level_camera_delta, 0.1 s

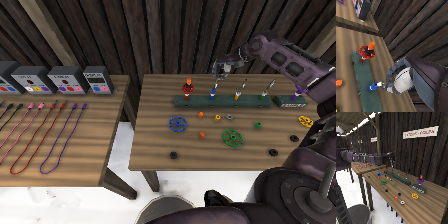R 224 374 492, 0 100 1, -58 -1 81, 22, tips 13 20 104, 19 53 105, 5 57 105, -9 35 47, -18 35 42. Base. Camera 559, 0 79 62, 100 0 0

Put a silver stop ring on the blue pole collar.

R499504500500500500485t501517496i499494498m500492497r500500500l500500500 B500500500
